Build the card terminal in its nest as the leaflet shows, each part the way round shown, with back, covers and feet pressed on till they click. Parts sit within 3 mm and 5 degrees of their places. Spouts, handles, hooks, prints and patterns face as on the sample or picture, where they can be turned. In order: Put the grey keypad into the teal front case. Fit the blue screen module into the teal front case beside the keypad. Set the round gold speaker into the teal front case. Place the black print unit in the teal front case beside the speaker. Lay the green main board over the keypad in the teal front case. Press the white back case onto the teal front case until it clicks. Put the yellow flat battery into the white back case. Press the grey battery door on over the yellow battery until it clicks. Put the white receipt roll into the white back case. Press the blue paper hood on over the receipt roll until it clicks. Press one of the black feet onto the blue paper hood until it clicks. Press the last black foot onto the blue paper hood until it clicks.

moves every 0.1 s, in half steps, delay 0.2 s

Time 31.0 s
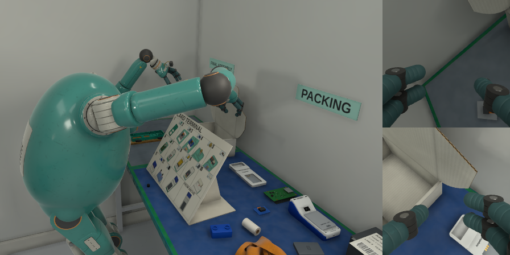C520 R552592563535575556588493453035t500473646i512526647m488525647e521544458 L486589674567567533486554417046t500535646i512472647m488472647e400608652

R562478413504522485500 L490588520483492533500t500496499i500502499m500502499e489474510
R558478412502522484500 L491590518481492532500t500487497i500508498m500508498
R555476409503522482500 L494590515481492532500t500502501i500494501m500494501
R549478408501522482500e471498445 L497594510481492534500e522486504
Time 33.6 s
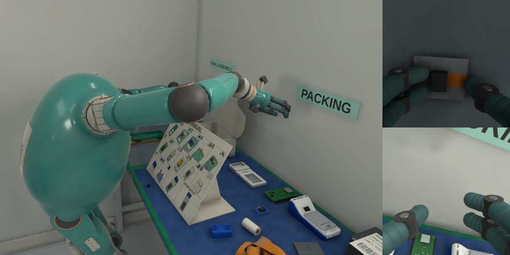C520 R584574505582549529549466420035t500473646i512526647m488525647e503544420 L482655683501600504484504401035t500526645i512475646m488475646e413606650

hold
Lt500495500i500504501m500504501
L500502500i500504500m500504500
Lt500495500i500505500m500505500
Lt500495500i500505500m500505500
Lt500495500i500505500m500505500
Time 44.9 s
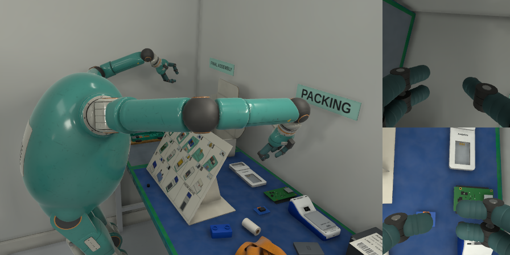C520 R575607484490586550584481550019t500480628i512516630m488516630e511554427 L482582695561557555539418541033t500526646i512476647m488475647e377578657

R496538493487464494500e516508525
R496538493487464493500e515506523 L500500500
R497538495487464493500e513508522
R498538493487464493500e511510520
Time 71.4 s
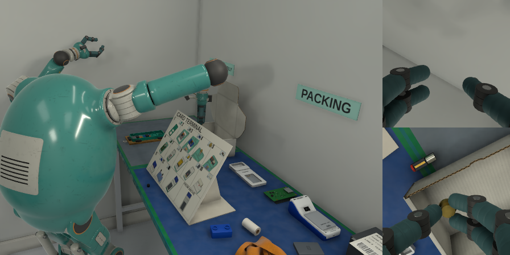C520 R517615595500600506503494600006t500487645i512510647m488510647e525543518 L379538669554477581441421517033t500526646i512476647m488475647e302609607

R438500583500474500500e460500588
R434502580503474501500e461508581
R432510577502474499500e457514578
R429512575502474499500e450512578
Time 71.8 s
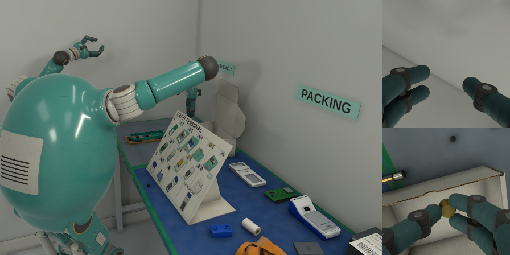C520 R504613614499600506483494598006t500487645i512510647m488510647e518543538 L379537668554477581441421517033t500526646i512476647m488475647e302609607

R425516572500474500500
R423524566500474500500
R422536560501474502500
R425546553503474501500
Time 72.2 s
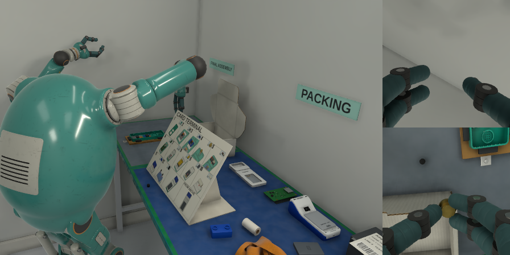C520 R489616630498600506464494593006t500487645i512510647m488510647e507546555 L379538669554477581441421517033t500526646i512476647m488475647e302609607

R432560542502474499500e448538549
R439574531500474500500e452542541
R455582518500476500500e467548530
R471586511500478500500e479552520
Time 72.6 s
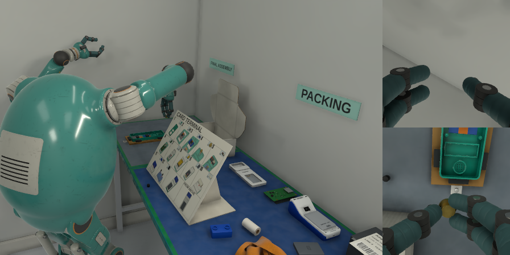C520 R473626642496600506447493584006t500487645i512510647m488510647e495554567 L379537669554477581441421517033t500526646i512476647m488475647e302609607

R487570506503482501500e488542512
R494554501503486501500
R499530498500492500500
R499514498500496500500
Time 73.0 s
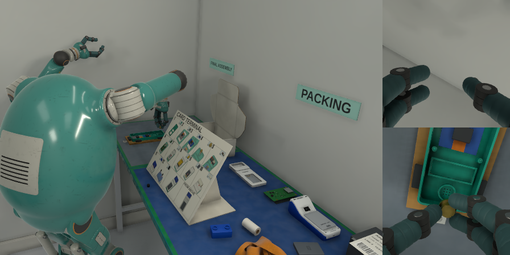C520 R465643644495600505434493575006t500487645i512510647m488510647e489565573 L379538669554477581441421517033t500526646i512476647m488475647e302609607

hold
hold
R500508500
R498518501
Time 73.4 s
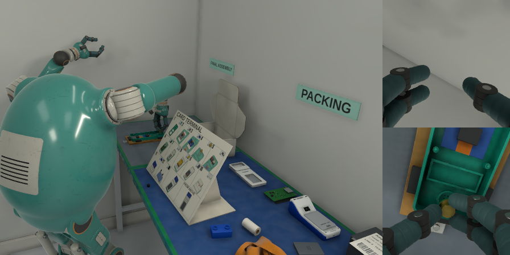C520 R465647645495600505431493572006t500487645i512510647m488510647e489567573 L379538669554477581441421517033t500526646i512476647m488475647e302609607

R498520501
R500512500
R500506500
R500506500
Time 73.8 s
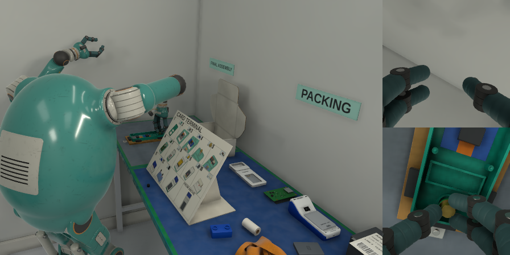C520 R465650645495600505431493572006t500487645i512510647m488510647e488569573 L379538669554477581441421517033t500526646i512476647m488475647e302609607

hold
R500502500
hold
hold
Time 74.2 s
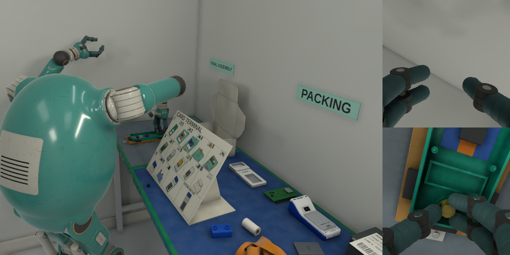C520 R465651645495600505431493572006t500487645i512510647m488510647e488570573 L379538669554477581441421517033t500526646i512476647m488475647e302609607

Rt500501500i500499500m500499500
Rt500501500i500499500m500499500
Rt500499500i500502500m500502500
Rt500498500
hold
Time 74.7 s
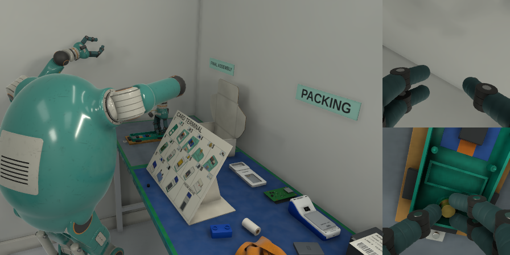C520 R465651645495600505431493572007t500487646i512511647m488510647e488570573 L379538669554477581441421517033t500526646i512476647m488475647e302609607

Ri500501500m500501500
Rt500501500i500502500m500502500
R500496500t500501500
R500488500
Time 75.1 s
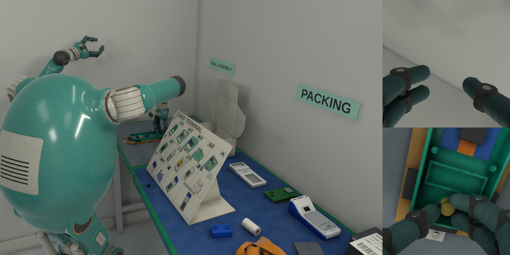C520 R465651645495600505431493572010t500485646i512513647m488512647e488570573 L379538669554477581441421517033t500526646i512476647m488475647e302609607

R500480500t500499500
R500482500t500499500
hold
hold
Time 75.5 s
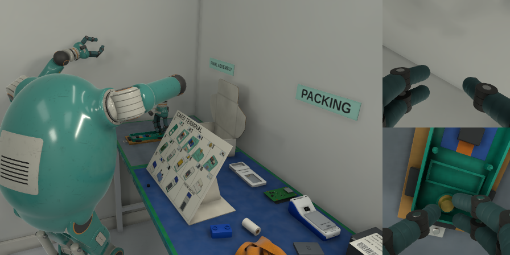C520 R465648645495600505431493572011t500485646i512514647m488514647e489569573 L379538669554477581441421517033t500526646i512476647m488475647e302609607

hold
R500494500t500492500i500508500m500508500
R503486498t500484500i500516500m500517500
R515476482499504498500t500477500i500523500m500524500
R527470460501510497500t500479500i500521500m500522500e543458471
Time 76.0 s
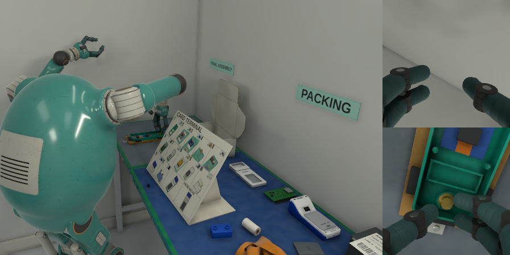C520 R465647645495600505431493572019t500481646i512518647m488517647e489568573 L379538669554477581441421517033t500526646i512476647m488475647e302609607

R545474439502512496500e562450452
R556484423501514497500e569456441
R561492416500514496500
R561496416500514496500
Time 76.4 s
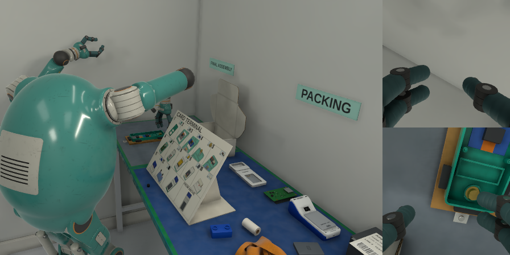C520 R472642635498600507436494576065t500458646i512540647m488541647e498560567 L379537668554477581441421517033t500526646i512476647m488475647e302609607

R561498416500514496500
R562498417500516496500
R562500417500516496500e546478427
R561502416500514496500e541478425
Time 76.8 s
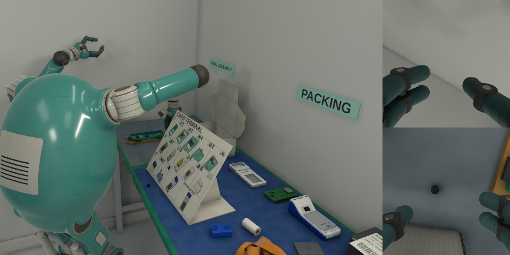C520 R486641617502600507444495583067t500457646i512541647m488542647e512554552 L379538669554477581441421517033t500526646i512476647m488475647e302609607

R561504416500514496500
R560504418500514496500
R556510423500514496500
R550516429500512496500
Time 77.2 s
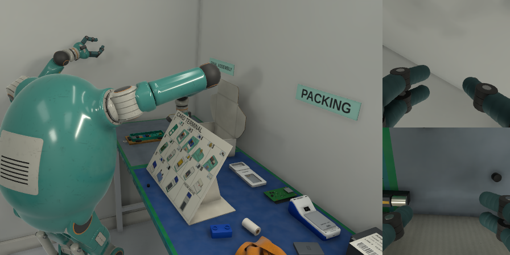C520 R499641599506600507454496589067t500457646i512541647m488542647e521550535 L379538669554477581441421517033t500526646i512476647m488475647e302609607

R537524446500510496500
R524528466498508497500
R511520484
hold
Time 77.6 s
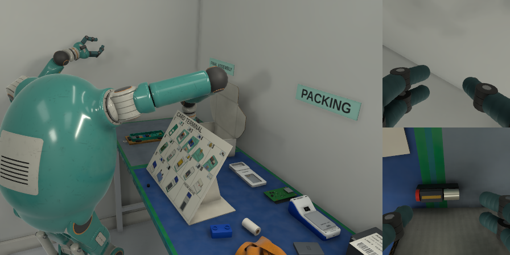C520 R509645585510599507462497592067t500457646i512541647m488542647e526550521 L379537668554477581441421517033t500526646i512476647m488475647e302609607

hold
hold
R498514501500502500500
R498528501e498504513
R498532501
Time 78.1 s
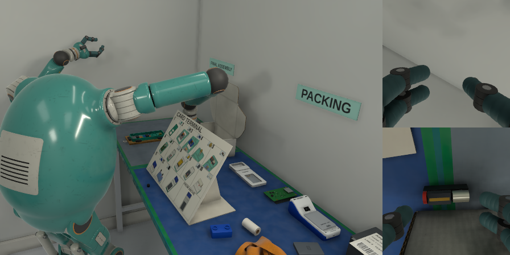C520 R510647584510599506463498593067t500457646i512541647m488542647e527551520 L379538669554477581441421517033t500526646i512476647m488475647e302609607

R500528500
R499524498
R500518500
R500510500
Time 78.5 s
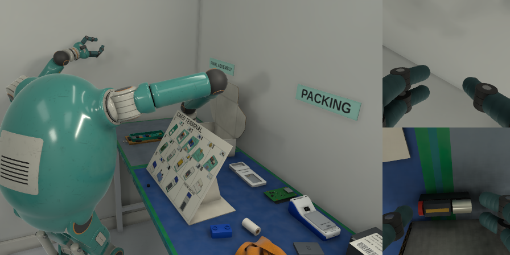C520 R509653584510599506463498593067t500457646i512541647m488542647e526553523 L379538669554477581441421517033t500526646i512476647m488475647e302609607

hold
hold
Rt500504500i500496500m500496500
Rt500505500i500495500m500495500
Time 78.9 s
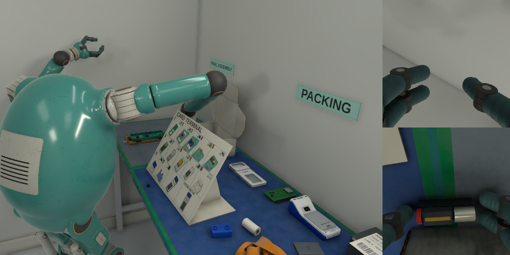C520 R509656584510599506463498593067t500457646i512541647m488542647e527554524 L379538669554477581441421517033t500526646i512476647m488475647e302609607

Rt500505500m500495500
Rt500505500i500495500m500495500
Rt500505500i500495500m500495500
Rt500505500i500495500m500495500
Rt500502500i500495500m500495500
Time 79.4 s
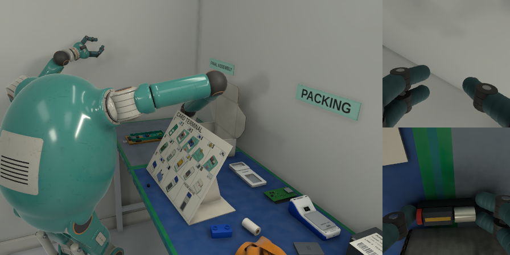C520 R509656584510599506463498593057t500462646i512537647m488537647e527554524 L379538669554477581441421517033t500526646i512476647m488475647e302609607

Rt500502499i500498499m500498499
Rt500505499i500497499m500497499
Rt500506499
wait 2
R500496500
R498492501500502500500
R494492506500508500500
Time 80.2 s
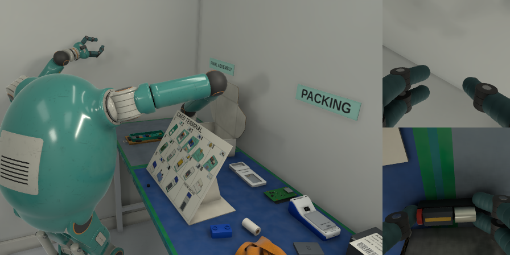C520 R509656584510599506463498593052t500465646i512534647m488534647e527554524 L379538669554477581441421517033t500526646i512476647m488475647e302609607

R489496509500514500500
R483498511502520499500
R478496514502526499500
R474496516500530500500
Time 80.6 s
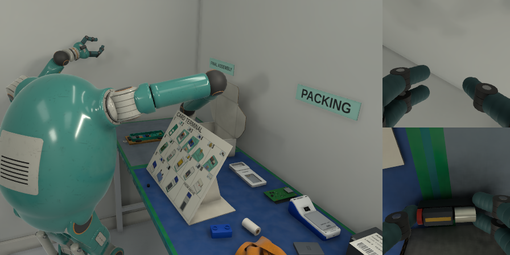C520 R508654585511599505469498595052t500465646i512534647m488534647e526554525 L379538669554477581441421517033t500526646i512476647m488475647e302609607

R473498517500532500500
R472498520500532500500e486498534
R472500520500532500500e484498536
R471500518500532500500e487504532
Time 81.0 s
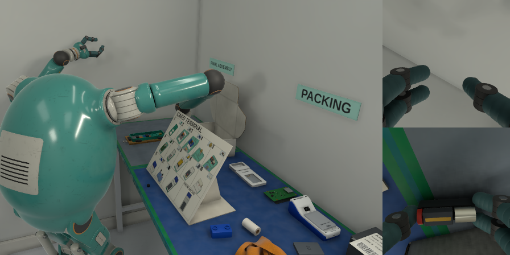C520 R503654588512599503489498599052t500465646i512534647m488534647e524555530 L379538669554477581441421517033t500526646i512476647m488475647e302609607

R472502515500532500500e485504533
R474504516500530500500
R477502516500528500500
R481504512500524500500
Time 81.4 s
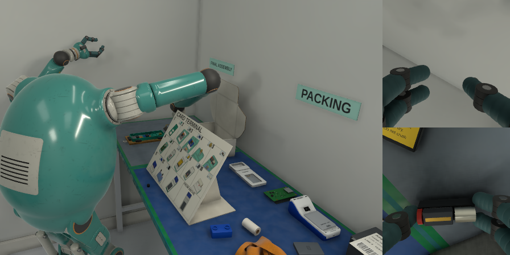C520 R497654591512599500514498599052t500465646i512534647m488534647e521555538 L379538669554477581441421517033t500526646i512476647m488475647e302609607

R485502509500518500500
R490504504
R498506501500502500500
hold
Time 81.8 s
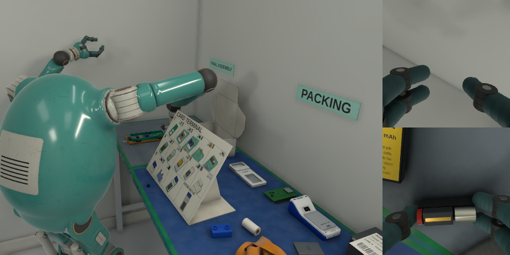C520 R493655594512599498531498595052t500465646i512534647m488534647e519556542 L379538669554477581441421517033t500526646i512476647m488475647e302609607

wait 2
Rt500502500i500498500m500498500
Rt500499500i500499500m500499500
Rt500498500i500502500m500502500
Rt500497500i500503500m500503500
Rt500497500i500505500m500505500
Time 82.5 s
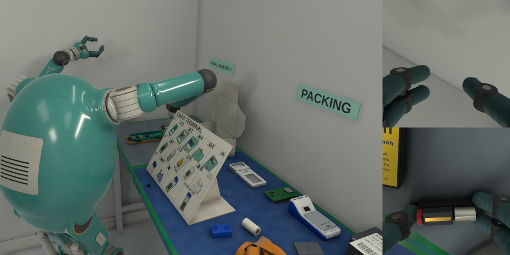C520 R492655594512599498532498595053t500464646i512534647m488535647e519556543 L379538669554477581441421517033t500526646i512476647m488475647e302609607

Rt500494500i500507500m500506500
Ri500505500m500505500
hold
hold
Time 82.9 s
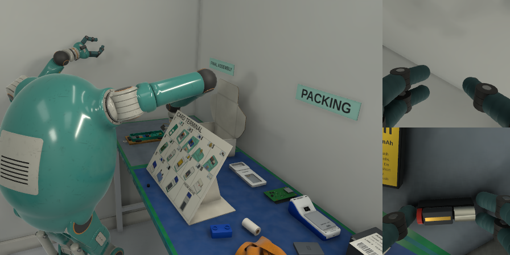C520 R492655594512599498532498595061t500460646i512539647m488539647e519556543 L379538669554477581441421517033t500526646i512476647m488475647e302609607

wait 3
R500494500
R500484500
R498472501
R500464500
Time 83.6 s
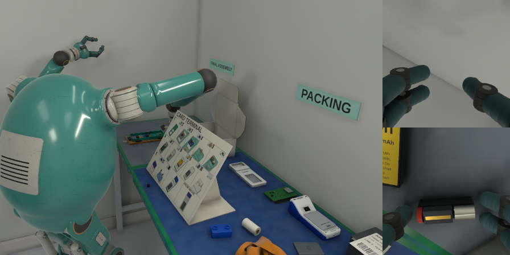C520 R492654594512599498532498595067t500457646i512542647m488542647e519556543 L379538669554477581441421517033t500526646i512476647m488475647e302609607

R500470500
R500486500
hold
hold
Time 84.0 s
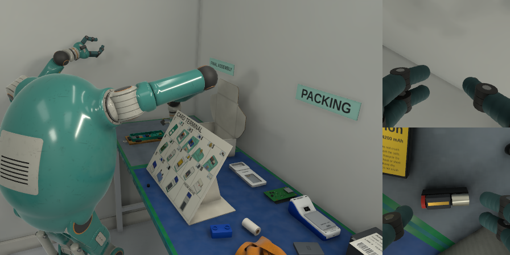C520 R492648594512599498532498595067t500457646i512542647m488542647e519553541 L379537668554477581441421517033t500526646i512476647m488475647e302609607

hold
R500498500t500508500i500492500m500492500
R500494500t500512500i500488500m500488500
R500494500501490502500t500512500i500488500m500488500
R500498500501478502500t500512500i500488500m500488500
R500500500499470503500t500504499i500497499m500497499
